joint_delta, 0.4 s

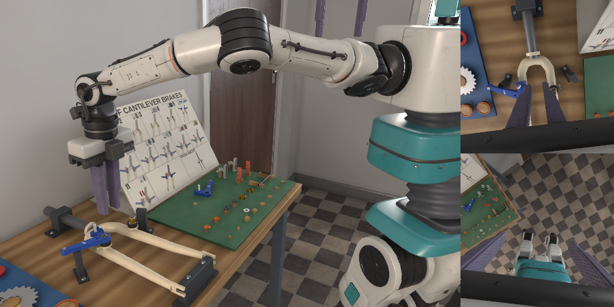R joints 150 -8 -115 61 -24 98 -120, 365 73 470, 0 0 -100, 0 -100 0, 128. L joints 48 111 -80 65 117 -68 -9, 165 772 122, 3 3 -100, 65 -76 0, 22. Torso joints 386. Base. Camera -550 754 513, 87 -32 -37, -34 -94 1

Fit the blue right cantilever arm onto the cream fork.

L454509592712414522731500
